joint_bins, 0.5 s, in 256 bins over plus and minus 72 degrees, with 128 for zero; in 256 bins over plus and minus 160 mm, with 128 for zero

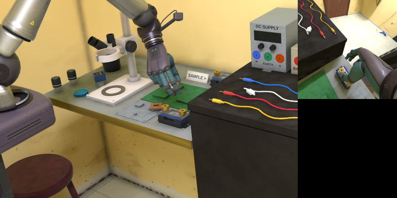R joints 29 41 17 95 130 -65 -8, 487 -255 138, 31 -23 -92, -84 -51 -15, 55, tips 15 12 124, 23 81 125, 6 82 125, -10 41 66, -22 39 60. Torso joints 669. Camera -593 -1151 742, 66 63 -41, 64 -76 -13

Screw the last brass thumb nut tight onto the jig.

120 113 120 153 97 148 159 146 128 128 128 128 128 128 128 128 128 128 128 128 128 128 128 128
